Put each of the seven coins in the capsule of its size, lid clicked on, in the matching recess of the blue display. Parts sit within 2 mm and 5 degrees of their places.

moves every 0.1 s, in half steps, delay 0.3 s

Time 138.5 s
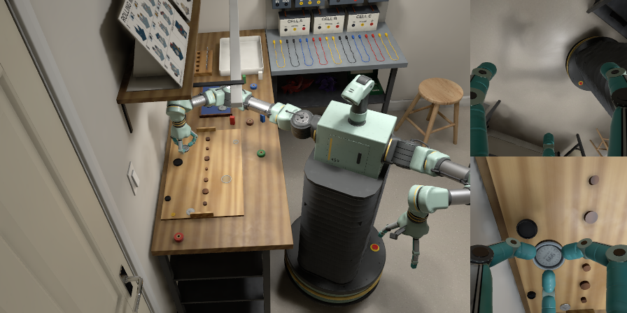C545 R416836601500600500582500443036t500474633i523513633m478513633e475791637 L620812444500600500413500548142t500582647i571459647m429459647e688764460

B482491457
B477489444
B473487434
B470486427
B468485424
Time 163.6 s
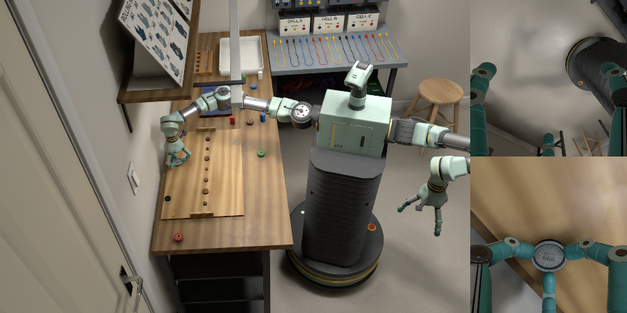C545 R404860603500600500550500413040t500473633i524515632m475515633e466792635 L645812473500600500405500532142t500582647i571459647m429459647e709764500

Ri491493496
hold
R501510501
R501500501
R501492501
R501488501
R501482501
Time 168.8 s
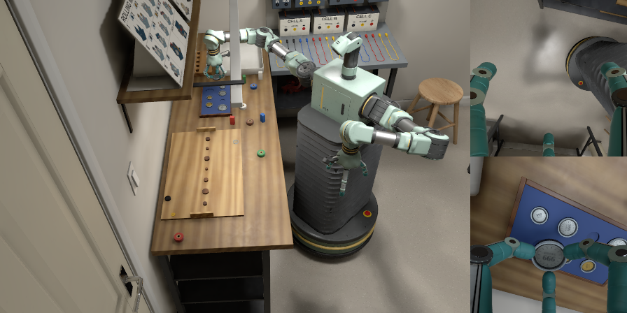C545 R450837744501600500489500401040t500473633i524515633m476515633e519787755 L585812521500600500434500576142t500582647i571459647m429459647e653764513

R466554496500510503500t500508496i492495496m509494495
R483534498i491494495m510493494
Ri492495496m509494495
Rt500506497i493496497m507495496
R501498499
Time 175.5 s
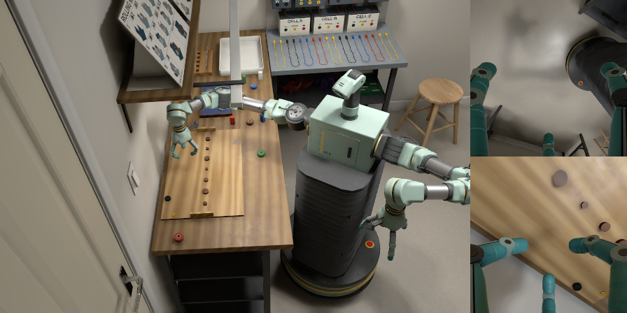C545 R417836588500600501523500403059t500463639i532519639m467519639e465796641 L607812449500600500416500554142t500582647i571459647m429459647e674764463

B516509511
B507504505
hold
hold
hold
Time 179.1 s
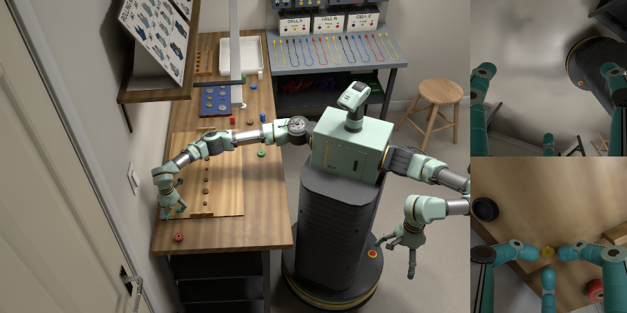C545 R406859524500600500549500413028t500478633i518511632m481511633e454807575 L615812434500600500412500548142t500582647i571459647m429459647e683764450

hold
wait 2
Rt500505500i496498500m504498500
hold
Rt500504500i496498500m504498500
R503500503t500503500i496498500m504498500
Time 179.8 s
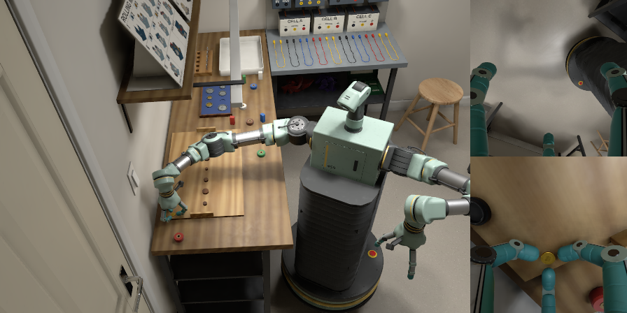C545 R406862524500600500549500413027t500478632i518511632m481511632e454809575 L615812435500600500412500548142t500582647i571459647m429459647e683764450

Rt500503500i496498500m504498500
Rt500503500i496498500m504498500
Rt500504501i496498501m504498501
Rt500500499i499499499m501499499
Rt500502497i496497496m504498496
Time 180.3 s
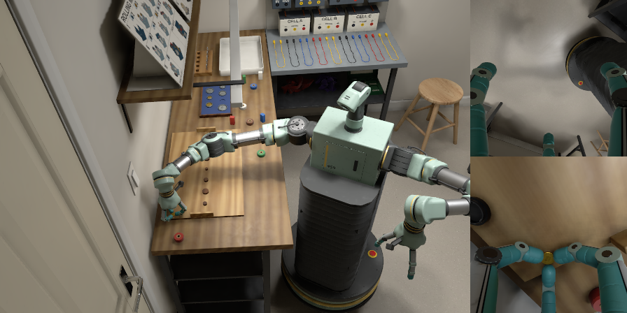C545 R406862524500600500549500413014t500484632i512508632m487508632e454809575 L615812434500600500412500548142t500582647i571459647m429459647e683764450

Rt500503497i495497495m505497495
R501496501
R501486501i495497497m505498497
R500472506
R499454510
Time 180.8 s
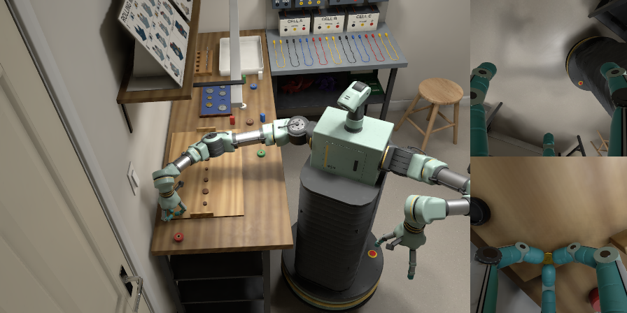C545 R406862524500600500549500413013t500485632i512507632m487507632e454809575 L615812434500600500412500548142t500582647i571459647m429459647e683764450

R493442529
R483440555
R473450581
R467468597
R467484597
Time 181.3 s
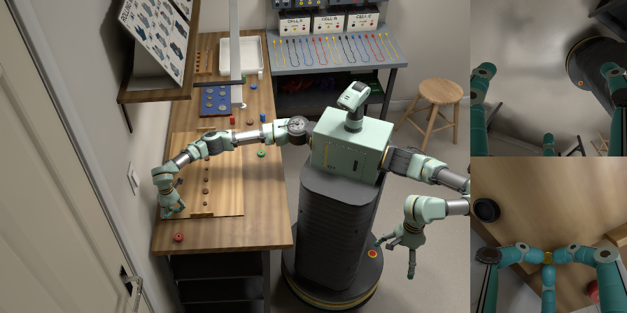C545 R406857525500600500549500413013t500485632i512507632m487507632e454806576 L615812434500600500412500548142t500582647i571459647m429459647e683764450

R471498587
R479504562
R489504536
hold
hold
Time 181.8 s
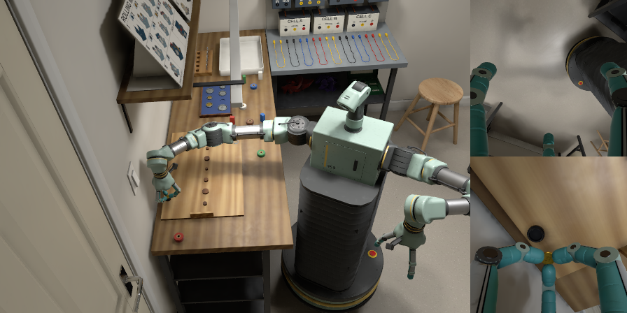C545 R400852542500600500549500413013t500485632i512507632m487507632e454802586 L615812435500600500412500548142t500582647i571459647m429459647e683764450

R503496503
hold
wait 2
R504514501
R504530501
R504538501
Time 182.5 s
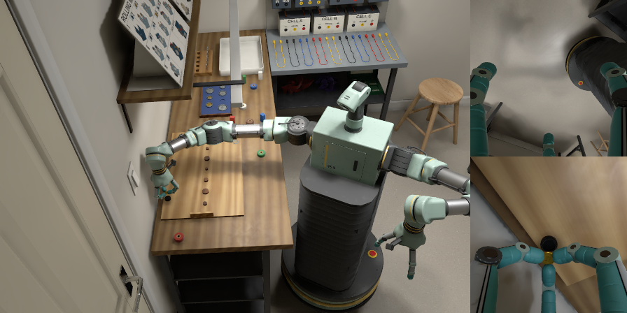C545 R398852546500600500549500413013t500485632i512507632m487507632e454802588 L615812435500600500412500548142t500582647i571459647m429459647e683764450

R503532500
R503524500
R504516501
R504508501
hold
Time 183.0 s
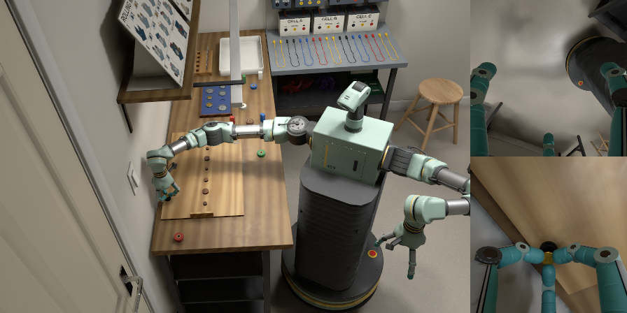C545 R398857546500600500549500413013t500485632i512507632m487507632e455804588 L615812435500600500412500548142t500582647i571459647m429459647e683764450

hold
hold
hold
R503498500500498500500e499514489
Re499520486
R503498500
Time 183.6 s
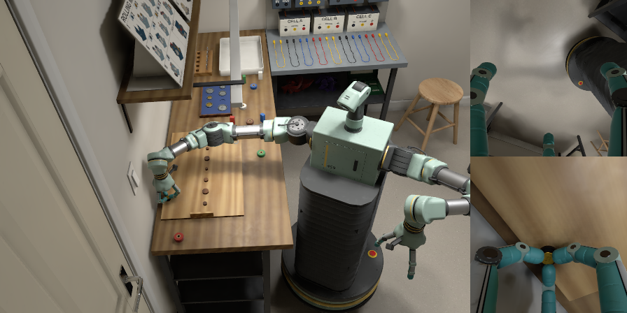C545 R398860546500600500549500413013t500485632i512507632m487507632e455805588 L615812435500600500412500548142t500582647i571459647m429459647e683764450

Re501522487
Rt500502499i497499498m502498499
Rt500501500i499500500m501500500
R501496501t500498500i501501500m499501500
R503494500t500497500i503501500m497502500
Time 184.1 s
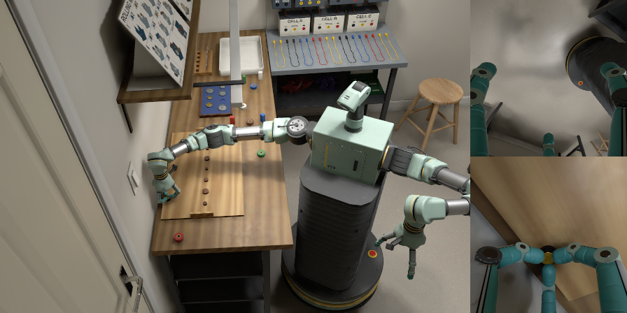C545 R398860546500600500550500413013t500485632i512507632m487507632e455808588 L615812435500600500412500548142t500582647i571459647m429459647e683764450

R503492500t500495500i504502500m496502500
R504490501t500493500i507504500m493504500
R503488503t500492500i508505500m493504500
R503482503
R507470507
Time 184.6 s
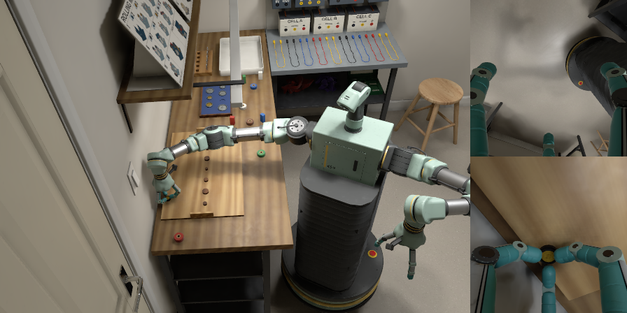C545 R398860546500600500550500413019t500482632i514508632m485509632e455809587 L615812435500600500412500548142t500582647i571459647m429459647e683764450

R518454519m498501500
R536450540
R561458570
R585474594
R597486608
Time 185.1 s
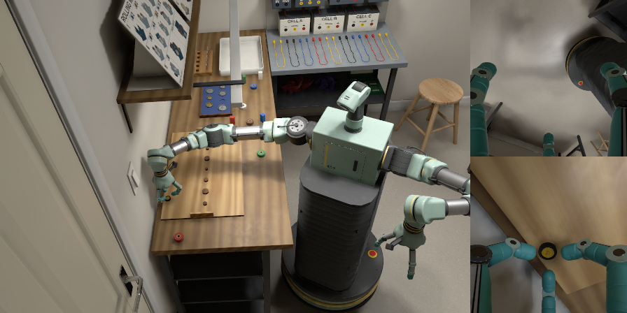C545 R399856547500600500550500413036t500474632i522513632m478513632e455807589 L615812434500600500412500548142t500582647i571459647m429459647e683764450

R603490610
R605492610e571382633
R605494610e579386616
R607496612e587404607
R606498613e592420598
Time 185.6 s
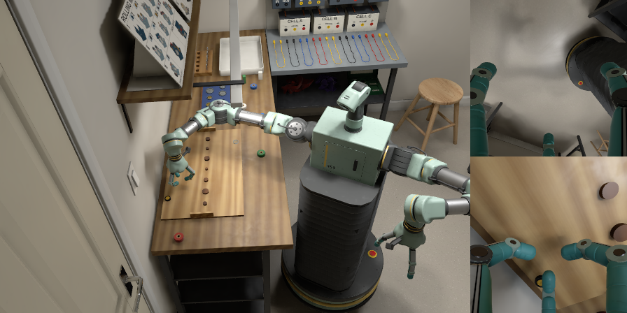C545 R415851566499600501550501414036t500474632i522513632m477513632e462796615 L615811435500600500412500548142t500582647i571459647m429459647e683764450

R604498615e597434592
R604498615e601444585
R603498613e607456582
R603498613
R601498612
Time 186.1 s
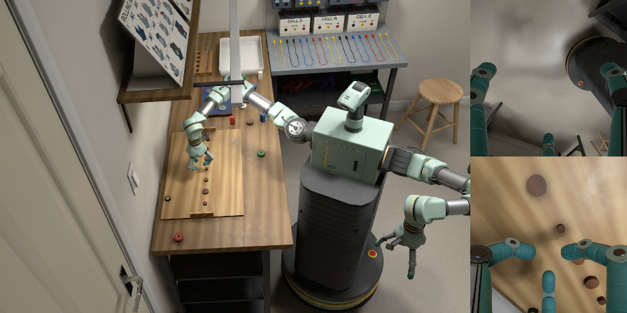C545 R434851588499600500550501414036t500474632i522513632m477513632e479776637 L615812435500600500412500548142t500582647i571459647m429459647e683764450

R601498612
R601498612
R597498605e623480548
R583498590
R569498575
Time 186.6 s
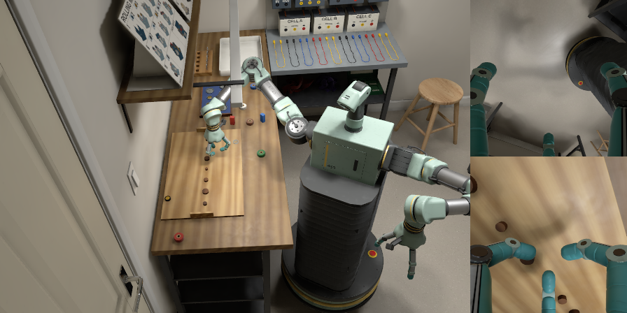C545 R454851610500600500550500413036t500474632i522513632m477513632e502768652 L615812435500600500412500548142t500582647i571459647m429459647e682764450

R560500565e562444494
R551504548499498499500e520384448
R537506536499500499500e472342402
R523506528500502500500e455366403
R516506525e467422435
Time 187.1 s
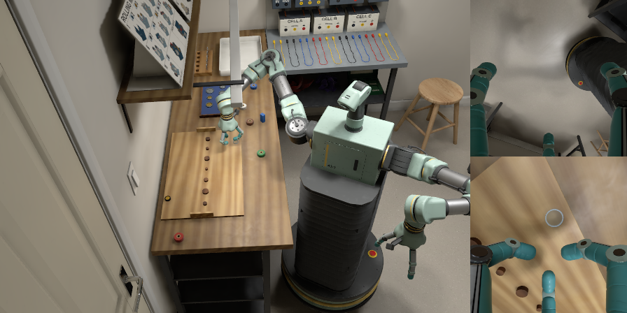C545 R469851627500600500550500414036t500474632i522513632m477513632e523764660 L615812435500600500412500548142t500582647i571459647m429459647e682764450

R513508525e485464468
R516510525e493482483
R514508520e494486486
R511504512501500501500e495490490
Re497494495
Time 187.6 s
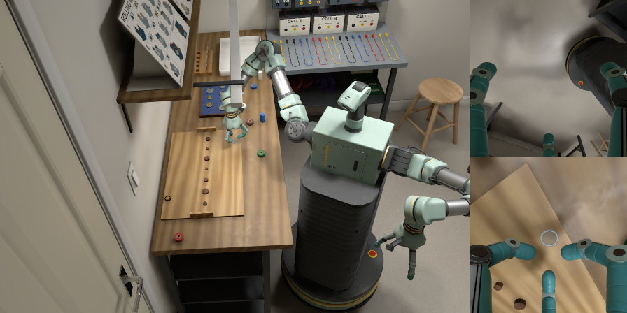C545 R474853632500600500550499413036t500474632i522513632m477513632e519742646 L615812434500600500412500548142t500582647i571459647m429459647e682764450

hold
hold
R501498501
hold
hold
